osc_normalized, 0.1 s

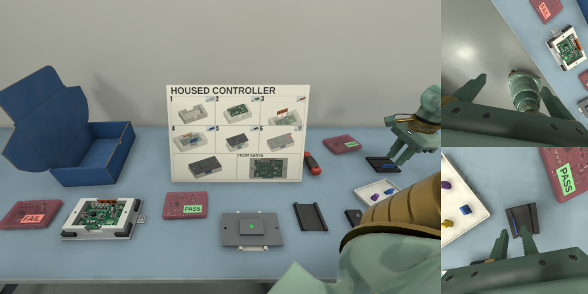R 139 -776 57, -1 0 -100, 78 -63 -1, 26. L 456 242 242, 0 0 -100, 0 -100 0, 110. Base. Head -39 41. Camera 158 -53 496, 58 -47 -66, -63 -78 0

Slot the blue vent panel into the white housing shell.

[0.000, 0.001, -0.012, 0.000, 0.000, 0.000, 0.58, 0.000, 0.000, 0.000, 0.000, 0.000, 0.000, -1.00, 0.000, 0.000, 0.000, 0.000, 0.000]
